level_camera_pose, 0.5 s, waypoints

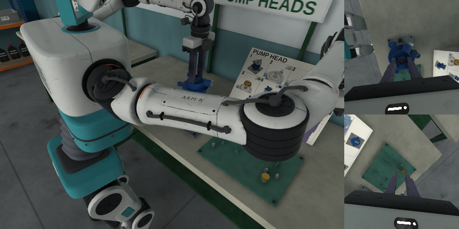R 373 408 426, 0 100 0, -20 0 -98, 26. L 100 400 742, 0 100 0, 70 0 71, 38. Base. Camera 625, 1 63 78, 100 -1 0
R593602356500600500480500402026 L525600435500600500570500571038 B500500500

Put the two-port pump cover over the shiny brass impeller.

L525601435501600500571499571028
